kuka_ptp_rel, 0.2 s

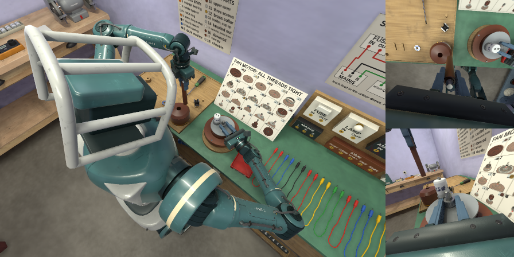R joints 47 50 -85 96 9 29 -136, 449 -54 132, 29 95 -7, 96 -29 0, 25. L joints 113 45 -101 113 -72 89 57, 401 169 305, -1 0 -100, -16 -99 0, 23. Torso joints 448. Base. Camera -10 -288 928, 36 37 -85, 68 -74 -3

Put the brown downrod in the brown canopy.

R: GRIP(15.4)
L: PTP_REL {A1 -3.09, A2 5.60, A3 -1.38, A4 3.82, A5 -4.54, A6 -1.60, A7 -17.14}
L: GRIP(11.4)
